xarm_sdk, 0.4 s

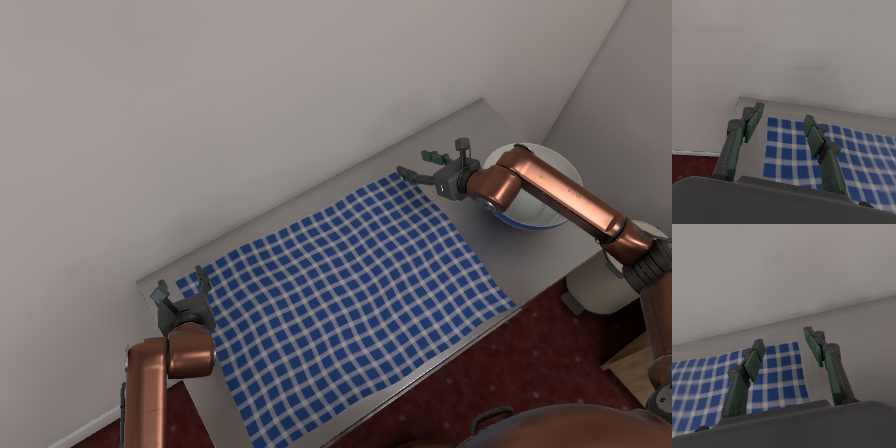R 757 -352 102, 82 5 -57, 5 -100 0, 70. L 787 270 97, 81 -12 -58, -15 -99 0, 70. Camera 269 210 1088, 40 -27 -88, -54 -84 1
right.set_servo_cartesian([757.1, -352.3, 102.2, -179.6, -55.0, 2.8])
right.set_gripper_position(428)
left.set_servo_cartesian([787.3, 270.1, 96.6, 179.6, -54.7, -8.1])
left.set_gripper_position(431)

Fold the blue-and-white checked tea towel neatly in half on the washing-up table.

right.set_servo_cartesian([779.6, -353.2, 61.9, -179.7, -55.2, 2.7])
left.set_servo_cartesian([804.9, 264.8, 60.4, 179.9, -54.8, -8.5])
